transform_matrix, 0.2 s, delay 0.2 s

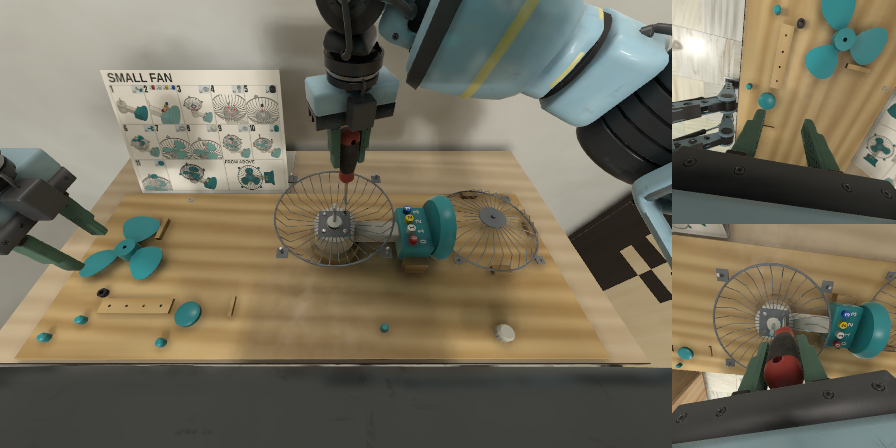R 522 -19 256, 1 1 -100, 33 -94 0, 32. L 370 353 227, -1 0 -100, 100 -1 -1, 46. Base. Head 0 55. Camera 201 0 515, 58 0 -82, 0 -100 0
right matrix: 0.944 0.330 0.014 0.522 0.330 -0.944 0.008 -0.019 0.016 -0.003 -1.000 0.256; gripper: 0.032
left matrix: 0.006 1.000 -0.005 0.370 1.000 -0.006 0.001 0.353 0.001 -0.005 -1.000 0.227; gripper: 0.046
base: 0.000 0.000 0.000
head: 0.001 0.954

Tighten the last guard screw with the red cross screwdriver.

right matrix: 0.819 -0.574 0.006 0.522 -0.574 -0.819 -0.003 -0.020 0.006 -0.001 -1.000 0.253; gripper: 0.000
left matrix: 0.007 1.000 -0.006 0.370 1.000 -0.007 0.001 0.352 0.001 -0.006 -1.000 0.227
